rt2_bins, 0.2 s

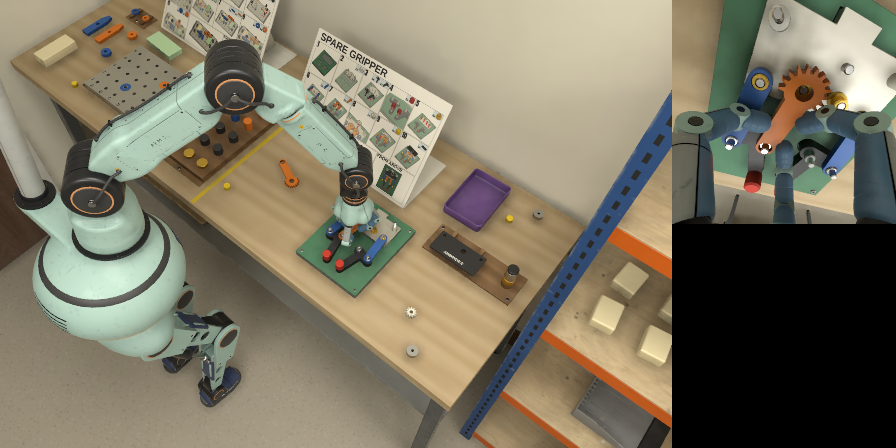R 364 -361 29, 0 0 -100, -14 -99 0, 26, tips 0 -22 132, 17 10 131, -17 11 132. Base. Camera -306 -857 1322, 43 35 -83, 64 -77 0

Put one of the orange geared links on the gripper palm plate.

0 128 128 130 128 128 128 236 128 128 128 128 128 128 128 128 128 128 128 128
